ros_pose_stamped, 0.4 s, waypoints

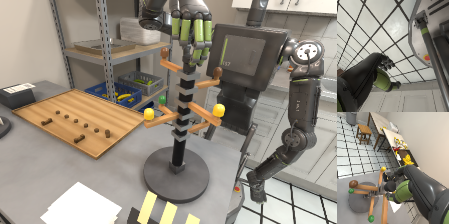R 539 18 1240, 1 1 -100, 61 79 1, 44, tips 15 17 124, 24 76 125, 6 76 126, -10 40 65, -21 39 58. L 43 283 461, -87 5 -49, -47 -39 79, 50, tips 15 -14 125, 21 -79 126, 4 -80 125, -12 -80 122, -28 -82 109. Base. Camera 885 217 1327, -70 -50 -51, -62 78 7
right_pose: {position: {x: 0.5386, y: 0.0181, z: 1.2404}, orientation: {x: 0.321, y: 0.947, z: 0.007, w: 0.002}}
right_gripper: {position: 0.0435}
right_thumb: {thumb_x: 0.0149, thumb_y: 0.0174, thumb_z: 0.1242}
right_index: {index_x: 0.0238, index_y: 0.0755, index_z: 0.1253}
right_middle: {middle_x: 0.0060, middle_y: 0.0763, middle_z: 0.1258}
right_ring: {ring_x: -0.0095, ring_y: 0.0398, ring_z: 0.0648}
right_little: {little_x: -0.0213, little_y: 0.0385, little_z: 0.0583}
left_pose: {position: {x: 0.0431, y: 0.2830, z: 0.4613}, orientation: {x: 0.716, y: -0.485, z: -0.430, w: 0.260}}
left_gripper: {position: 0.0499}
left_thumb: {thumb_x: 0.0150, thumb_y: -0.0145, thumb_z: 0.1246}
left_index: {index_x: 0.0210, index_y: -0.0792, index_z: 0.1256}
left_middle: {middle_x: 0.0040, middle_y: -0.0796, middle_z: 0.1253}
left_ring: {ring_x: -0.0124, ring_y: -0.0796, ring_z: 0.1217}
left_little: {little_x: -0.0276, little_y: -0.0821, little_z: 0.1095}
base: {forward: 0.0000, left: 0.0000, turn_left: 0.000}

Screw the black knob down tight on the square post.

right_pose: {position: {x: 0.5381, y: 0.0183, z: 1.2395}, orientation: {x: -0.041, y: 0.999, z: 0.007, w: 0.001}}
right_gripper: {position: 0.0317}
right_thumb: {thumb_x: 0.0150, thumb_y: 0.0234, thumb_z: 0.1242}
right_index: {index_x: 0.0238, index_y: 0.0695, index_z: 0.1253}
right_middle: {middle_x: 0.0060, middle_y: 0.0691, middle_z: 0.1256}
right_ring: {ring_x: -0.0095, ring_y: 0.0399, ring_z: 0.0663}
right_little: {little_x: -0.0211, little_y: 0.0386, little_z: 0.0584}
left_pose: {position: {x: 0.0430, y: 0.2831, z: 0.4614}, orientation: {x: 0.716, y: -0.485, z: -0.430, w: 0.260}}
left_gripper: {position: 0.0497}
left_thumb: {thumb_x: 0.0155, thumb_y: -0.0139, thumb_z: 0.1242}
left_index: {index_x: 0.0210, index_y: -0.0793, index_z: 0.1256}
left_middle: {middle_x: 0.0041, middle_y: -0.0789, middle_z: 0.1254}
left_ring: {ring_x: -0.0124, ring_y: -0.0795, ring_z: 0.1217}
left_little: {little_x: -0.0275, little_y: -0.0820, little_z: 0.1095}
